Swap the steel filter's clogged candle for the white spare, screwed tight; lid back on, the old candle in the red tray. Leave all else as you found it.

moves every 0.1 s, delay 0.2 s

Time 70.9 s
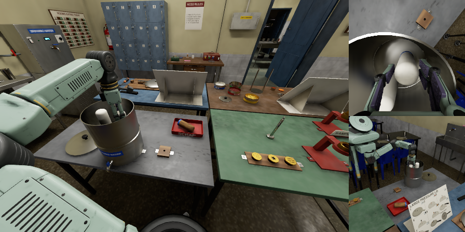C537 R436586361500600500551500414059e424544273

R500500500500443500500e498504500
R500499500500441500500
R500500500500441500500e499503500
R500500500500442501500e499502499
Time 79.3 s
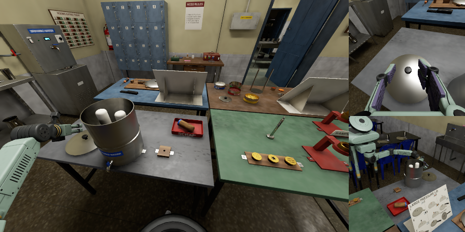C537 R360615366473560575596506529054e411588237

R500527500501499499500
R500513500
R500504500
hold
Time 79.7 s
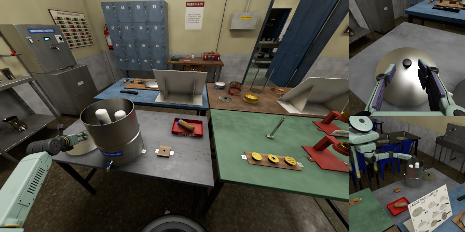C537 R360630366473558577594500534054e412599236

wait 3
R499500499
R499501499
hold
hold
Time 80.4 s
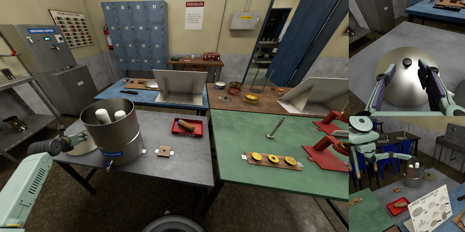C537 R359630366472558577594500534054e413599236

hold
R498504507
R496510514
R494516521
R492517523
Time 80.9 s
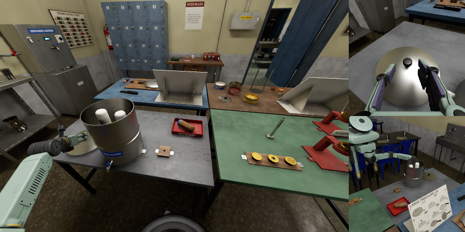C537 R359631367472558577594500534054e413599237

R494515520
R496511514
R497506507
R499501503
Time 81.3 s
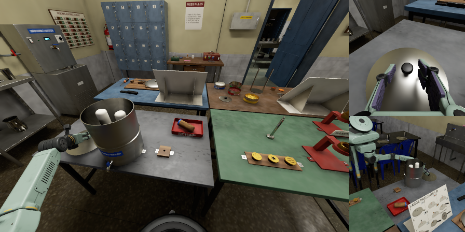C537 R356637375473558577594500533054e413602247

hold
R500499500500500500468
hold
hold
